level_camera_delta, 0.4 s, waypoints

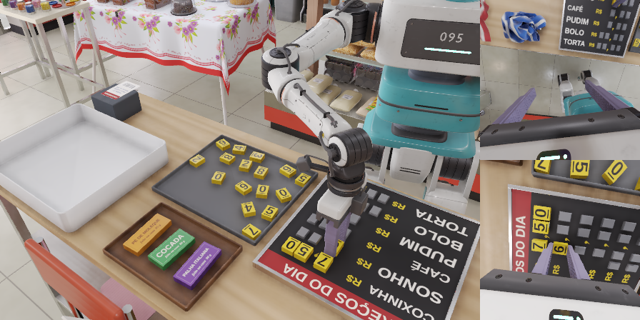R 175 693 585, -1 100 0, 59 0 81, 35. L 577 414 750, 0 100 0, -93 0 36, 128. Base. Camera 1573, -3 61 79, 100 5 0

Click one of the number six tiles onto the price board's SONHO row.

R500511501500500500490 L499501498500500500500 B500500500
